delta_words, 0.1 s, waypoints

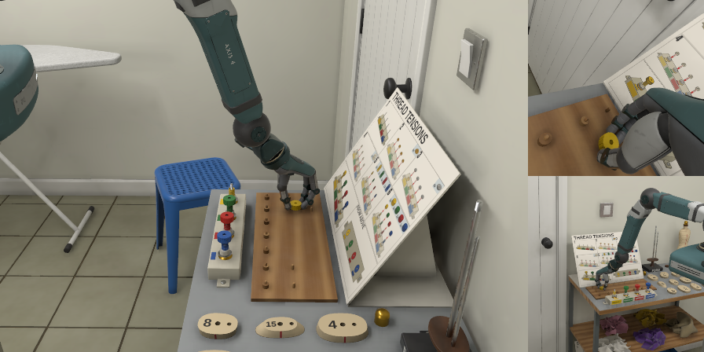R 74 590 994, 0 100 0, 92 0 40, 20, tips 15 28 125, 21 65 126, 4 61 126. Camera 615, 0 46 89, 100 0 0

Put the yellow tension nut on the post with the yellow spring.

R right 0 cw 1 close 16t500509498i500494499m499501500
